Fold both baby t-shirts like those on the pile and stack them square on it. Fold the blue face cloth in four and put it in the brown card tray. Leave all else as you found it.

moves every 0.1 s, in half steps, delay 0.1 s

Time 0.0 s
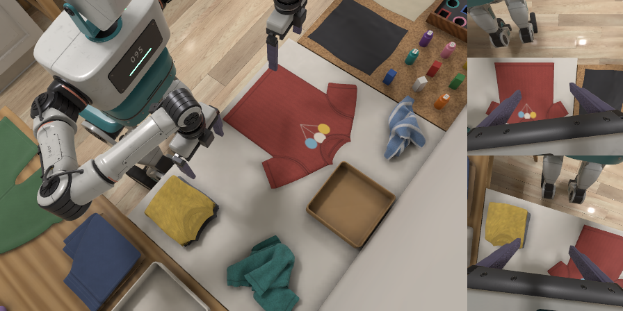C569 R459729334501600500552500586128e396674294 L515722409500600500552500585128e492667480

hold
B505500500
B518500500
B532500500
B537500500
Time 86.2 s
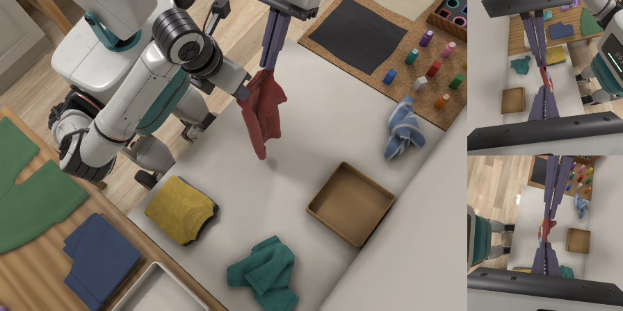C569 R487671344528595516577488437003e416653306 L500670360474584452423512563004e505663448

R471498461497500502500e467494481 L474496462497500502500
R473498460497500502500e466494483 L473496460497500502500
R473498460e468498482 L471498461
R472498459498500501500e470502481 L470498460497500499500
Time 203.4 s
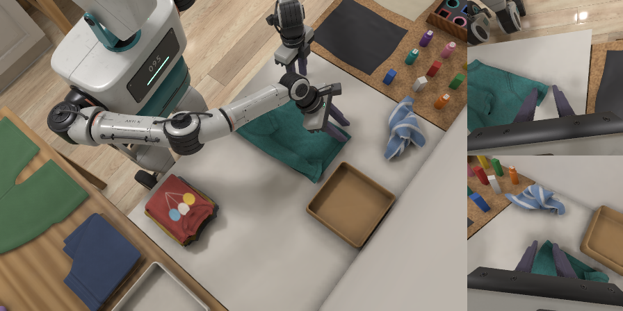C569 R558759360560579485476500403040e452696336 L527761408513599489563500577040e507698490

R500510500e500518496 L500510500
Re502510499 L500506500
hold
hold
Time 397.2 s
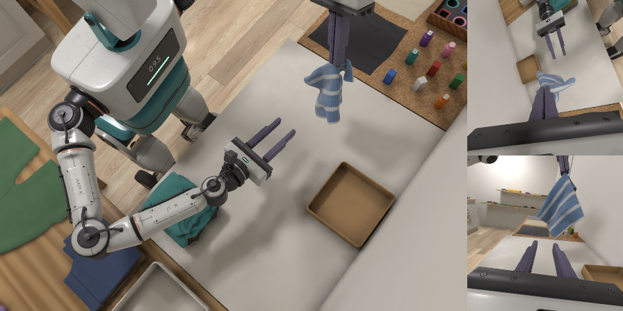C569 R514728353569517570571500430040e399706276 L540680368504592461441534573002e503660447

R552504493498486501500
R547504499497486502509
R540500508497486502500
R534500514498486501500
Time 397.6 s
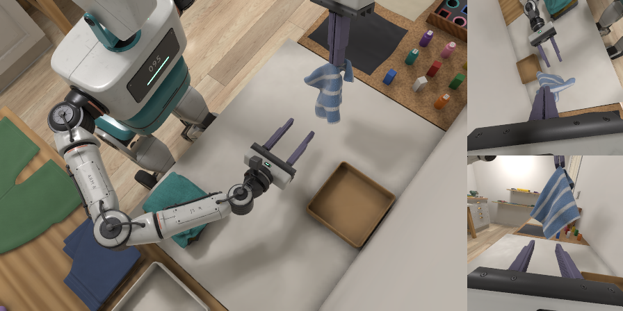C569 R524729352560520577579500439055e411707281 L540680368505592461441534573002e503659447

R529502520498490501500
R526504526500494500500
R523502530500496500500e534496524
R523502530500498500500
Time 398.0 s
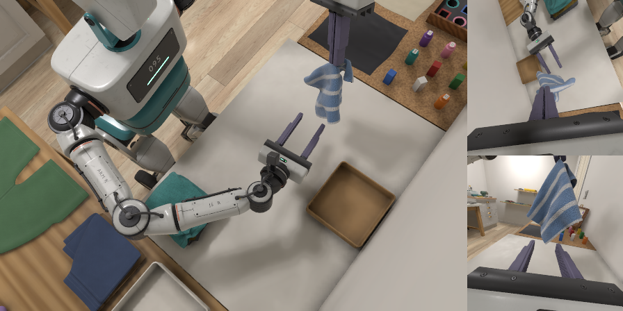C569 R531729357553521582584500446055e421708287 L540680368505592461441534573002e503659447

R523500533500498500500
R520502532500496500500
R513500520
hold
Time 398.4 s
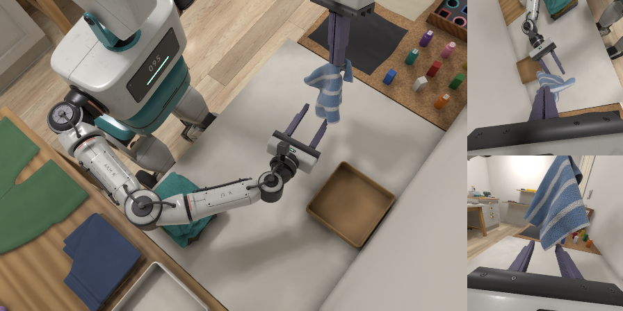C569 R536730364550521584586500448055e428707292 L540680368505592461441534573002e503659447

hold
hold
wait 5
R500502500500500500487
hold
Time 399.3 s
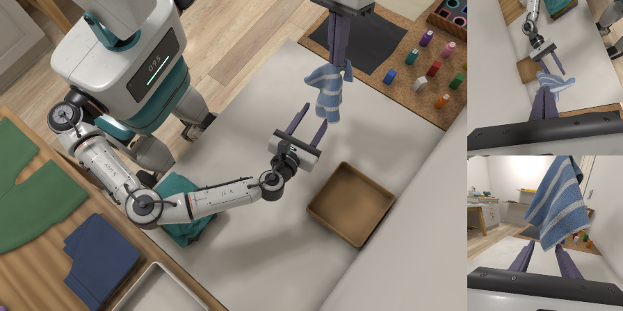C569 R536730364551521584586500448055e429707293 L540680368505592461441534573002e503659447

hold
hold
hold
hold
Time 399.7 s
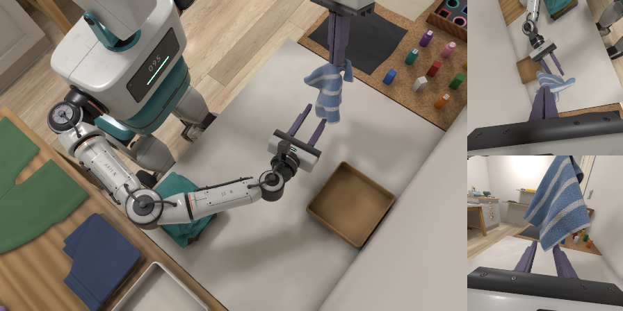C569 R536730364551521584585500448042e429708293 L540680368505592461441534573002e503659447

R500500500500500500486
hold
hold
hold
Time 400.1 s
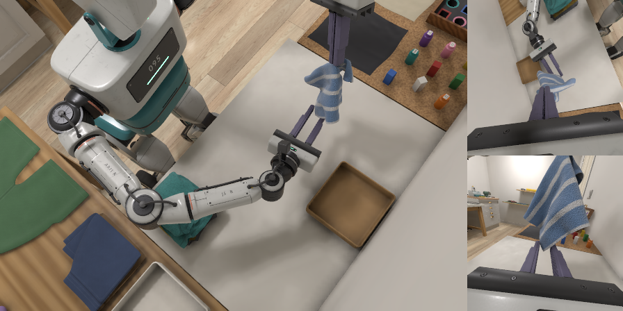C569 R536730364551521584585500448028e429708293 L540680368505592461441534573002e503659447

R500498500500500500486
hold
R500500500
hold
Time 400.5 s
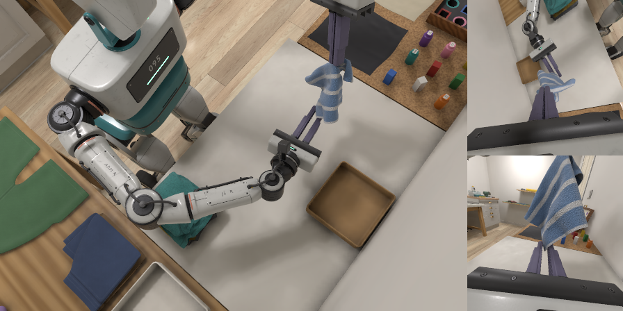C569 R536730364551521584586500448014e429707293 L540680368505592461441534573002e503659447

R500500500500500500495
R500500500
hold
hold
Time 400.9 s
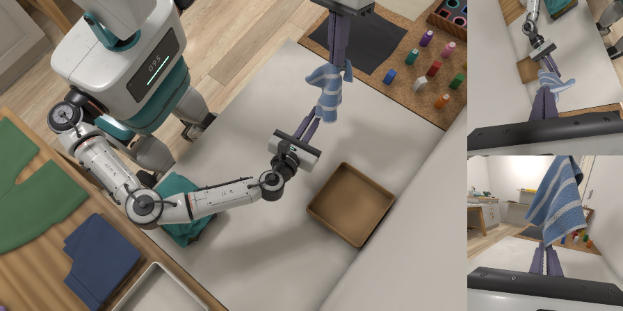C569 R536730364551521584586500448008e429708293 L540680368505592461441534573002e503659447

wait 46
R500500500500500500495
hold
hold
hold
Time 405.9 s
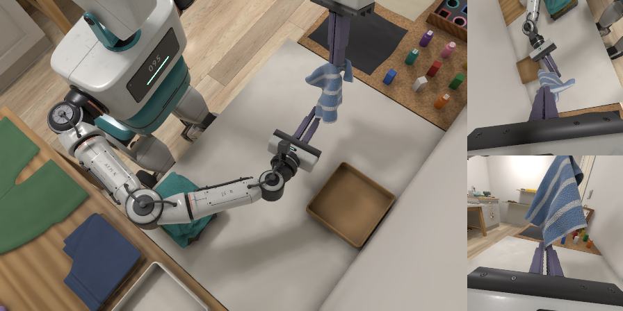C569 R536730364551521584586500448006e429708293 L540680368505592461441534573002e503659447

hold
hold
hold
hold
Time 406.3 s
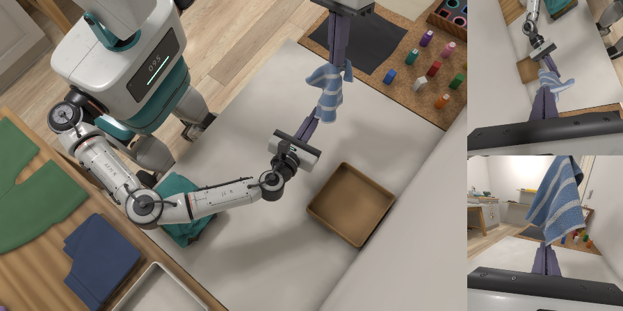C569 R536730364551521584586500448002e429708293 L540680368505592461441534573002e503659447

hold
R482490478497502502500 L502504503499500506500
R463480459491504505500 L505510509498498508500
R457474454490504506500 L505512509499498510500
R459472457491504508500 L504512510500498512500
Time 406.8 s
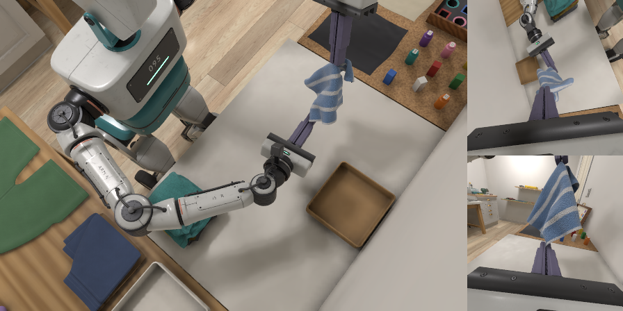C569 R531727358552525581584500446002e424704289 L541681369501592460439532573002e504660447

R461470460491504508500 L503514508500498512500
R465466465490502506500 L503516508499498510500
R470464471490502506500e468448489 L503516508499498510500
R474462474490504506500e471444495 L501516509500498512500
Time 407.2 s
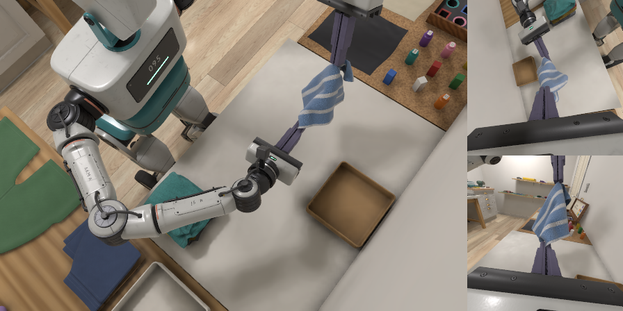C569 R523720350553534578583500444002e414694283 L542684371494591460436527572002e505662447

R475458478488504507500 L500518507498498513500
R477452481489504509500 L500520507497498511500
R479448485489504509500 L500522507497498511500
R479444485487504510500 L498524508497498514500
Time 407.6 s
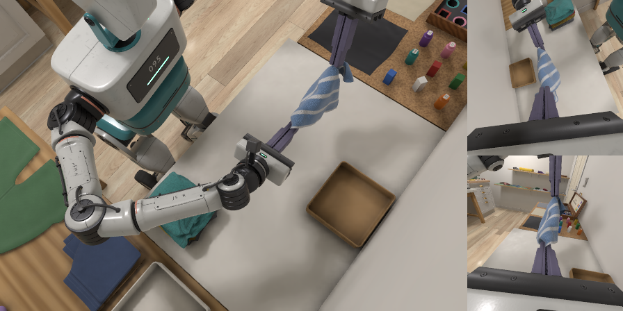C569 R518710345554543573581500441002e408682282 L542688373486590459432522570002e507666448

R482440485487504510500 L498524508497498514500
R485438491489504509500 L498524508497498514500
R487442494489504509500e492444526 L497524507498498513500
R492442498488504507500 L496522505498498513500
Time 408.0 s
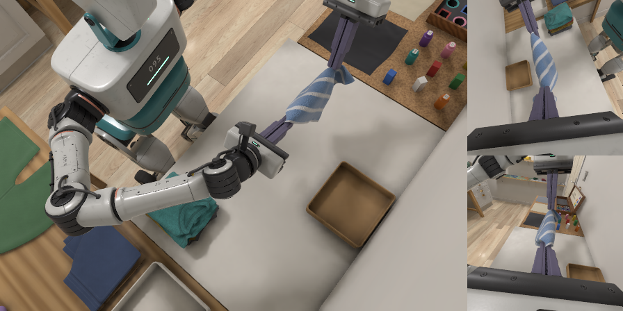C569 R514697343552553567579500438002e405670286 L541694375478587456429516568002e509670451

R496444500488504507500 L494518501497498514500
R497448502491502508500 L494516499497496514500
R498450501491500508500 L491516494497496514500
R498452501491500505500 L489516490498496515500
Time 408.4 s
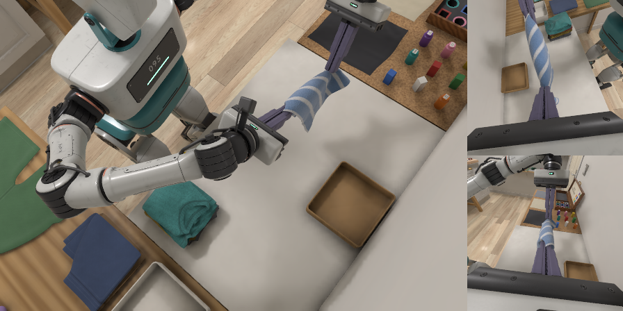C569 R512685343550561561577500437002e405660292 L540698375470584454426510566002e511674452

R498452504491500505500 L485514488498496515500
R498452501493500507500 L483514484498496513500
R498454501491500508500 L482512483498498513500
R498458501491500505500 L485512483497498514500
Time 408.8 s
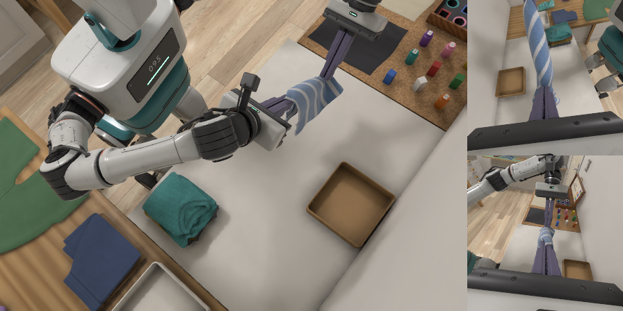C569 R512675343547567558577500437002e409654299 L537700372464580452424504564002e512677452

R501474502495500503500 L491508489498498508500
hold
L499500498
L500500500
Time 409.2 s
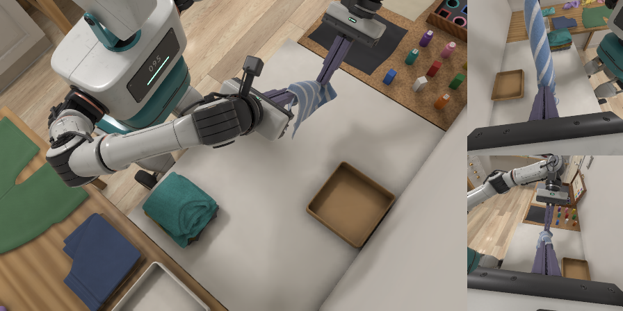C569 R512670343545571555578500437002e413651305 L535702369459577450423500563002e513680452

R499500498
hold
hold
hold
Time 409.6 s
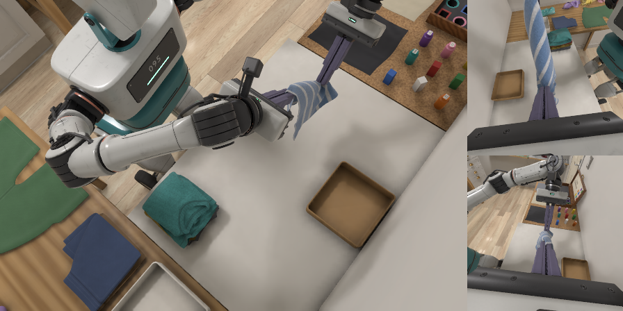C569 R512670343545571555578500437002e412651305 L535702369459577450423500563002e513679452

hold
hold
hold
hold
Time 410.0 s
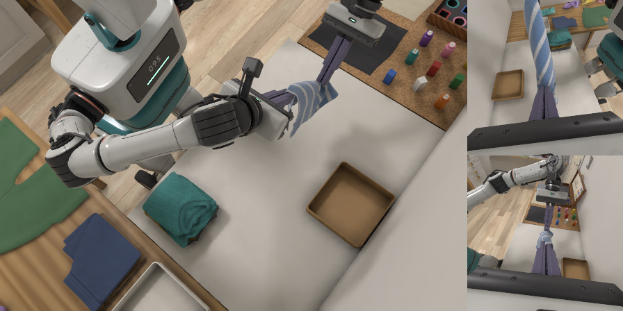C569 R512670343545571555578500437002e412651305 L535702369459577450423500563002e513679452

hold
hold
hold
hold
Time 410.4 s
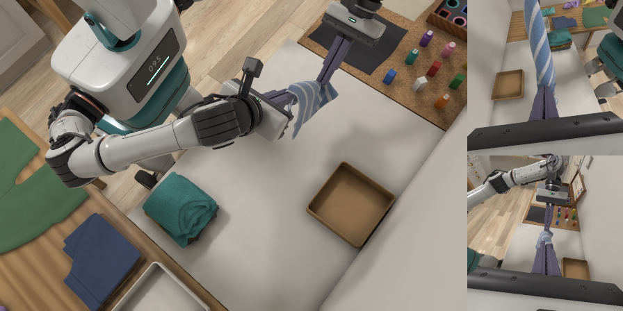C569 R512670343545571555578500437002e412651305 L535702369459577450423500563002e513679452

hold
hold
hold
hold
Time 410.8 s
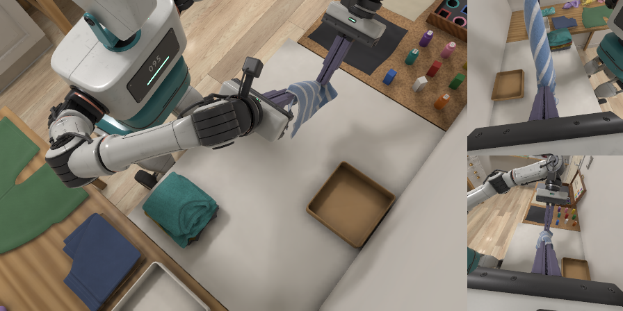C569 R512670343545571555578500437002e412651305 L535702369459577450423500563002e513679452

hold
hold
hold
hold
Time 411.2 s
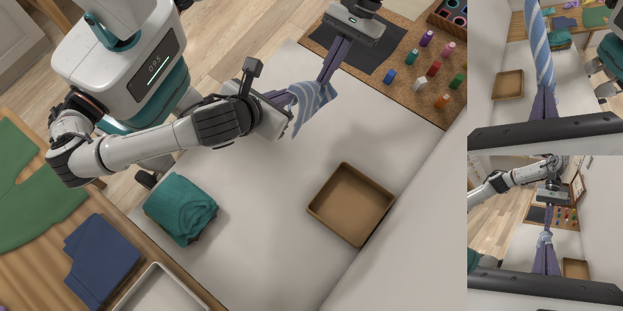C569 R512670343545571555578500437002e412651305 L535702369459577450423500563002e513679452

hold
hold
hold
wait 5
R502492503 L490514487
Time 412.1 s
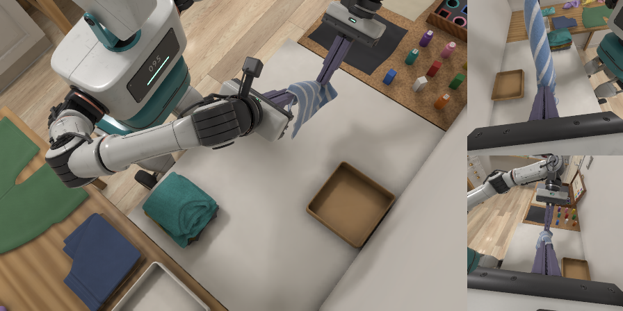C569 R512670343545571555578500437002e412651305 L535702369459577450423500563002e513679452

R503486505 L480526475
R503488505 L481526477
R503490501 L486516485500500500513
R501494502 L493508493e499498503
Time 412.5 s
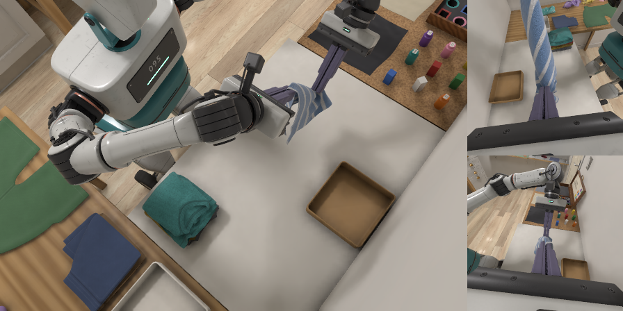C569 R512668344545571555578500437002e414651306 L532706366460577450423500563002e514681452

L499504498e498496504
hold
hold
hold
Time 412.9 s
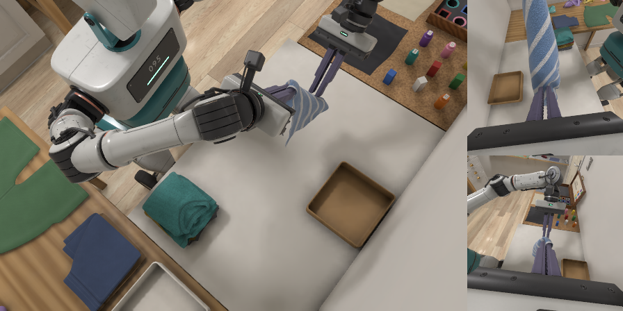C569 R513667344545571555578500437002e414651307 L531707365460577450423500563015e514681453

L500498500500500500515
hold
L500500500499500503504
R500498500 L502504503494500506500
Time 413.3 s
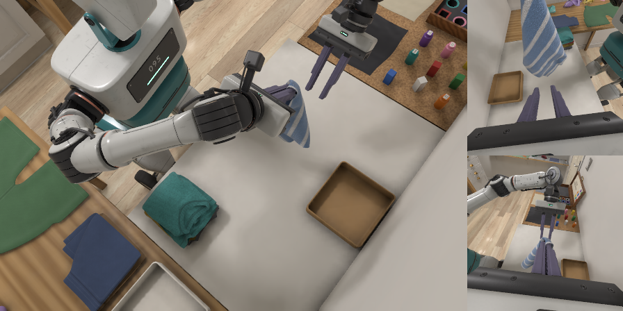C569 R513667344545571555578500437002e414651307 L531707365460577450423500563030e514681453

R503496501499500498500 L504506507487500510504
R505494504498500497500 L509512515484500512500
R504492507496500498500 L514516522484500512504
R505488509496500498500 L517522527484500512500
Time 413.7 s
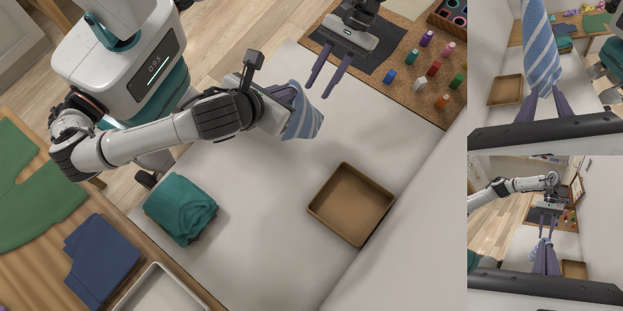C569 R513666344546570554578498437002e414651307 L532709366455570445423500563038e515686456

R508486509498500497500 L522528531484500512504
R509484511498500497500 L526532538485500514500
R510484513498502497500 L527536544485500514504
R511480514498502497500 L531540549484500512500
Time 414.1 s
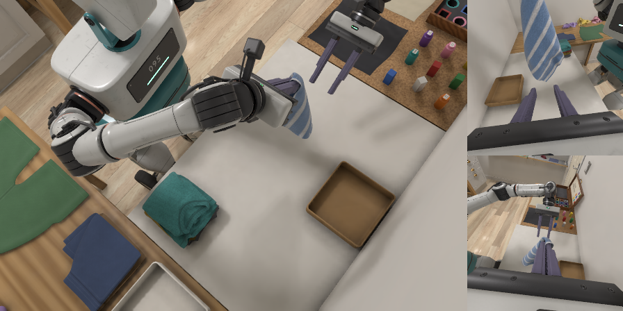C569 R514663346547571553578495437002e416649310 L537714373448558437423500563046e515694463

R511480514498500497500 L529540548486500511500
R507488507 L521526530491500508500
hold
R499498498
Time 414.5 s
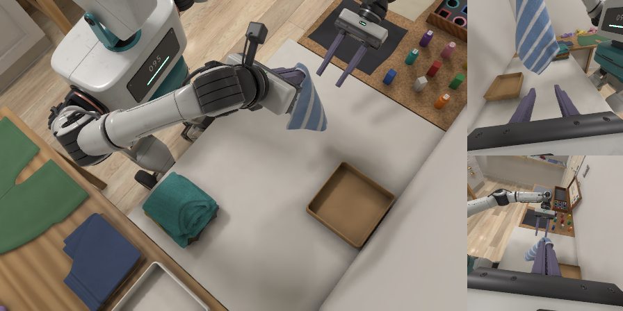C569 R517660349549571551577493437002e418648314 L543722383444547431422500563050e515701466

hold
hold
hold
hold
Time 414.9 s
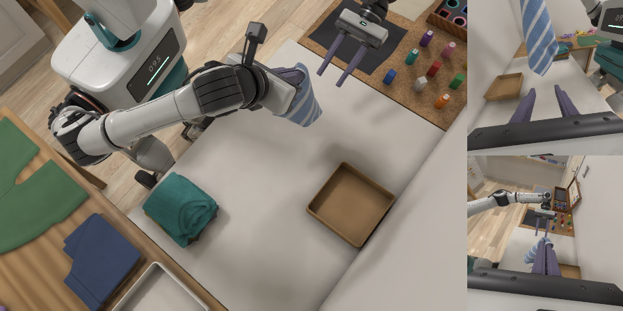C569 R517660349549570552577493437002e418648314 L543722383444547431422500563050e515701466

hold
hold
hold
hold
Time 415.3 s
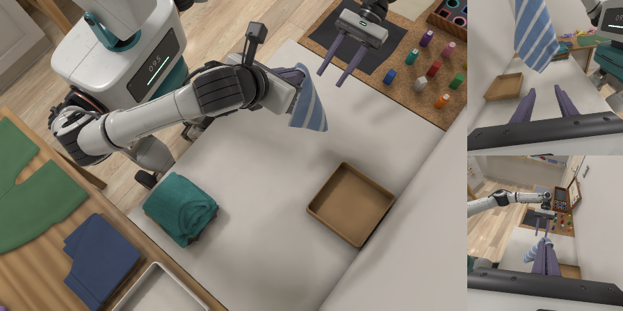C569 R517660349549570552577493437002e418648314 L543722383444547431423500563050e515701465

hold
hold
hold
hold
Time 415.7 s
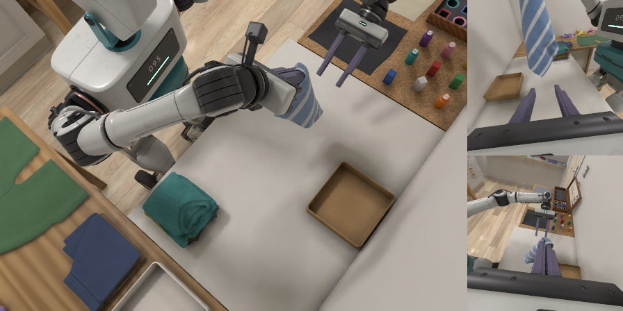C569 R517660349549570552577493437002e418648314 L543722383444547432423500563050e515701465

hold
hold
hold
hold
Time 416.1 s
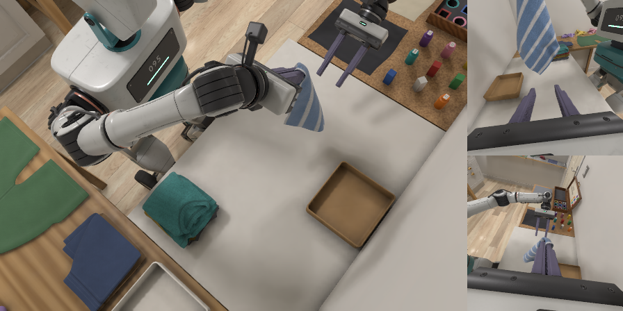C569 R517660349549570552577493437002e418648314 L543722383444547432423500563050e515701465

hold
hold
hold
hold
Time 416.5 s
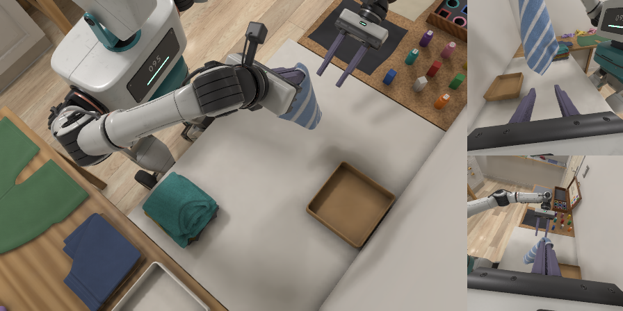C569 R517660349549570552577493437002e418648314 L543722383444547432423500563050e515701465

hold
hold
hold
hold
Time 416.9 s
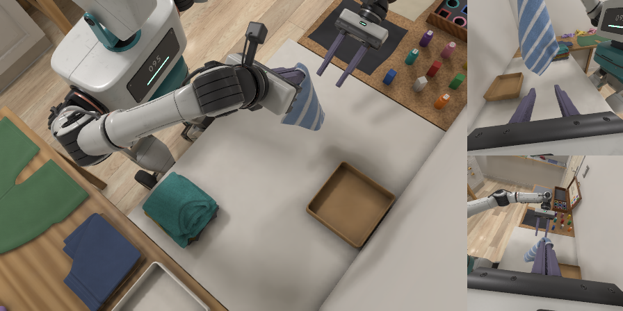C569 R517660349549570552577493437002e418648314 L543722383444547431423500563050e515701465

hold
hold
hold
hold
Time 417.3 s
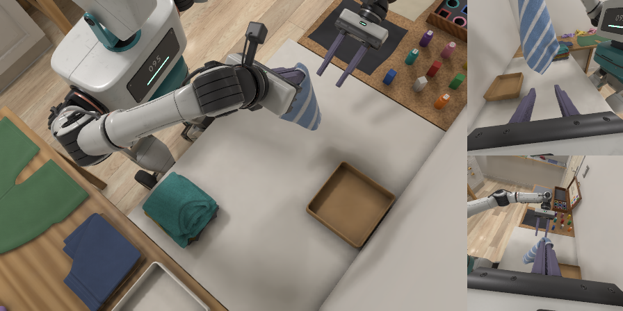C569 R517660349549570552577493437002e418648314 L543722383444547431423500563050e515701465

hold
hold
hold
hold
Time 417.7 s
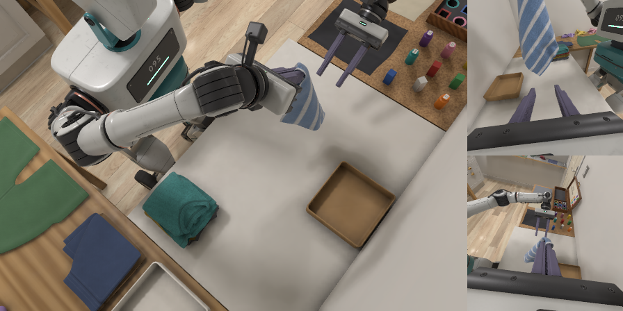C569 R517660349549570552577493437002e418648314 L543722383444547431423500563050e515701465

hold
hold
hold
hold
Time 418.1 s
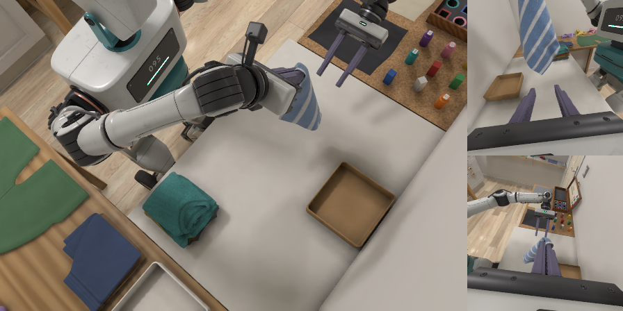C569 R517660349549570552577493437002e418648314 L543722383444547431423500563050e515701465

hold
hold
hold
hold
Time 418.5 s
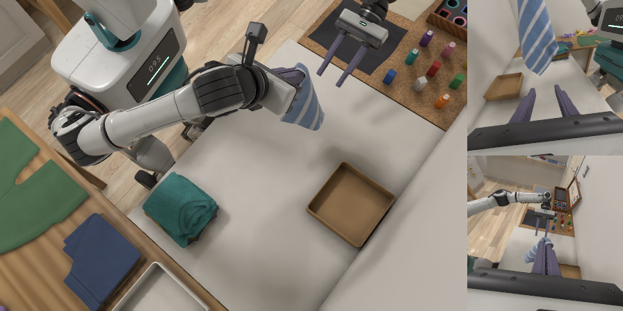C569 R517660349549570552577493437002e418648314 L543722383444547431423500563050e515701465

hold
hold
hold
hold
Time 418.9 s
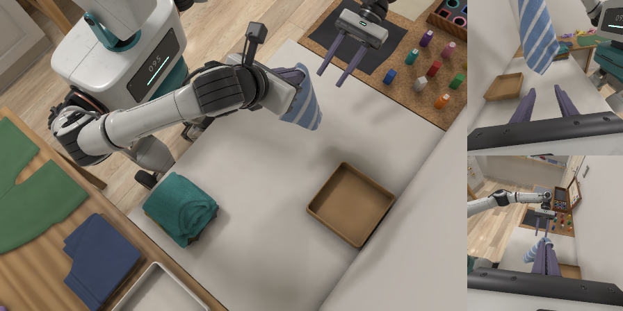C569 R517660349549570552577493437002e418648314 L543722383444547431423500563050e515701465

hold
hold
hold
hold
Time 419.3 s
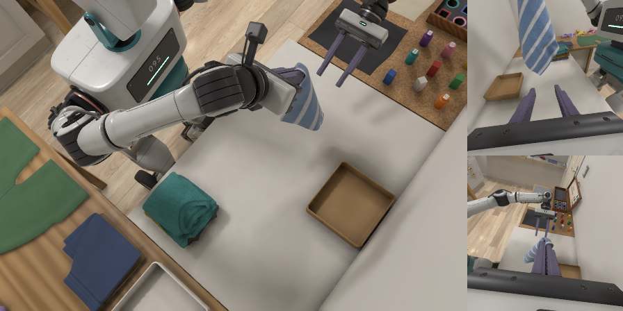C569 R517660349549570552577493437002e418648314 L543722383444547431423500563050e515701465

hold
hold
hold
hold
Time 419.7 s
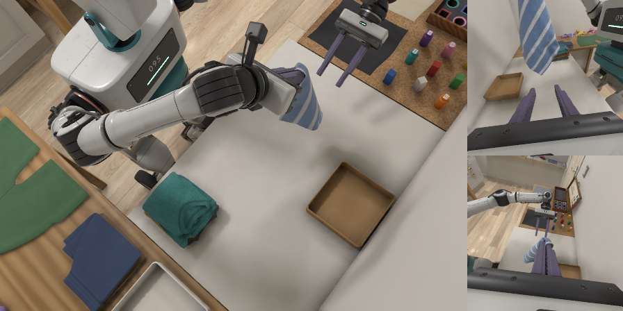C569 R517660349549570552577493437002e418648314 L543722383444547431423500563050e515701465

hold
hold
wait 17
R476506496497510507500e466480495 L499498510505494497500
R453512492495520510500 L498496520512488493500
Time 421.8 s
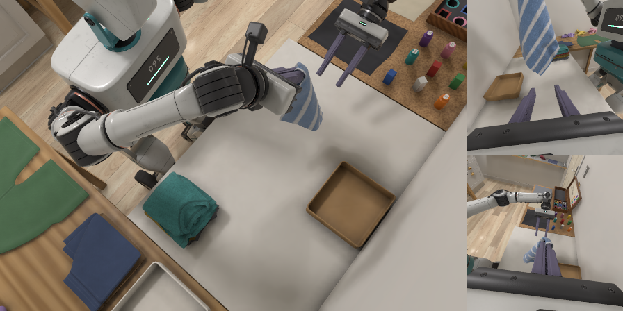C569 R516660349549571551577493436002e418648314 L543722383445547431422500563050e515701465

R441510492494524513500 L495492526514486492500
R444516493494522513500 L494494525514486492500
R446522496494522513500 L495500526514486492500
R444520497495522515500 L491498527514488492500
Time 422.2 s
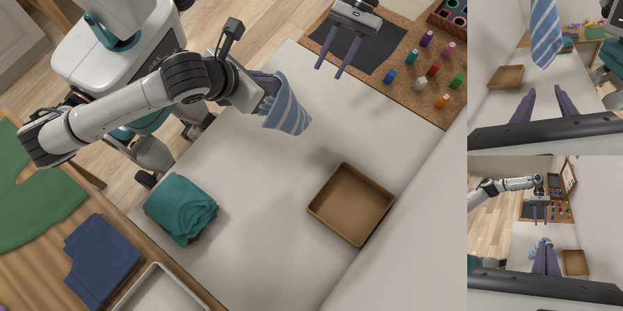C569 R504663347550577539565497424002e404642311 L542721388455558432416499554050e513698476

R445520499495524515500 L486498527512488493500
R446524500493524516500e459486502 L485500528512486493500
R447526502492522514500e468496494 L483500529514486492500
R448526504494522513500e475502487 L480498529514486492497e476486541
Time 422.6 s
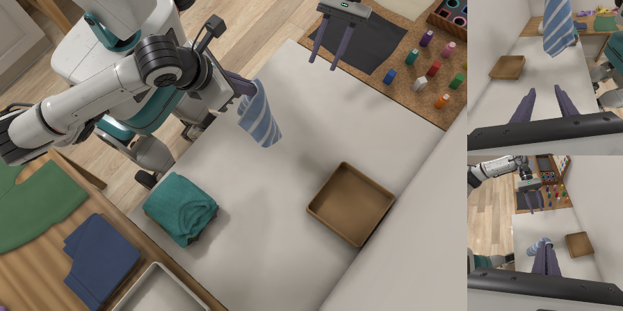C569 R492668347547584527550499414002e393638311 L539721394466567434411500545050e508697487

R448528507497520514500e481506484 L477500528515486493500
R447530509498518515500e486508485 L477502531517484494500
R449534508498518515500e487506487 L473504533518484496500
R448536511498520515500e491508485 L468504536518484496500
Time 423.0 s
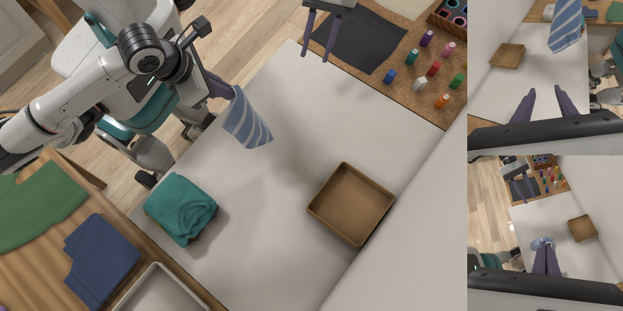C569 R480675349542589518537501407002e388639308 L533721401478576439406500534047e503694495

R447538514500520514500e494510483 L462506538518484496495
R450542514500518514500e494508487 L460506539518484496493
R450544514498518515500e498508489 L459508540520484495500
R451542516498516515500e500506493 L459508537518486496500
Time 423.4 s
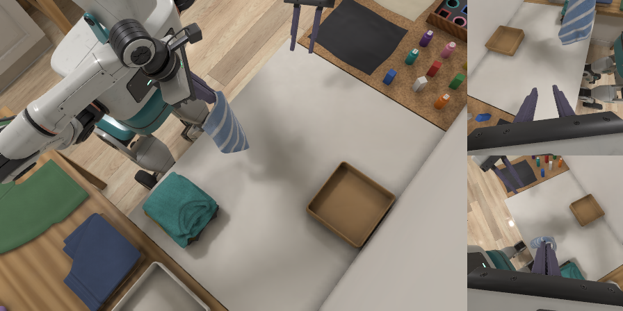C569 R469684352534593511522503403002e386640304 L525722409489585448402500521040e497694503

R471526511499510510500 L474504523511492498500
R490510504
R500502500
hold
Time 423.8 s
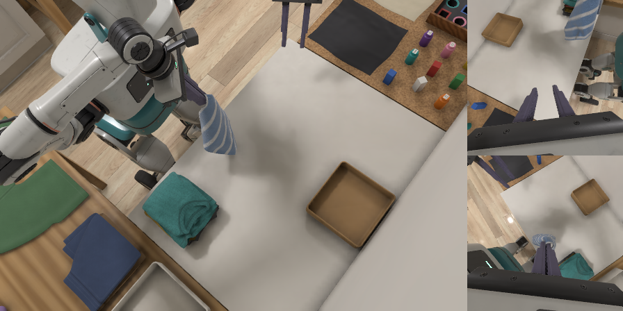C569 R464689353529595508516503401002e385641304 L521723413493588453401500516040e494695506

hold
hold
hold
hold
